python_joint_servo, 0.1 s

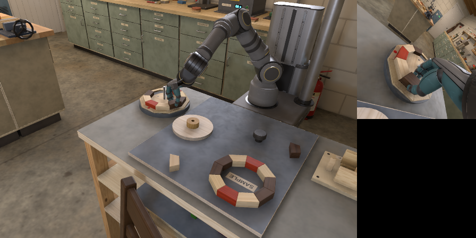R joints -127 -36 -124 90 -65 89 121, 467 -203 47, 0 -2 -100, -29 -96 2, 23, tips 12 21 104, 18 56 105, 3 57 105. Torso joints 428. Base. Camera 1136 350 535, -66 -52 -55, -63 78 1
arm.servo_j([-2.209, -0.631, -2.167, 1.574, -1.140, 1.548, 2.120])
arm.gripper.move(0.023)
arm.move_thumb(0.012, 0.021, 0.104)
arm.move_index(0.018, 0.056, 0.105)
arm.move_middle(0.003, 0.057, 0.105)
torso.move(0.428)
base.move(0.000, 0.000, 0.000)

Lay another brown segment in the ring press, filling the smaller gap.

arm.servo_j([-2.208, -0.640, -2.172, 1.587, -1.149, 1.536, 2.134])
arm.gripper.move(0.008)
arm.move_thumb(0.014, 0.039, 0.099)
arm.move_index(0.017, 0.044, 0.101)
arm.move_middle(0.004, 0.051, 0.103)
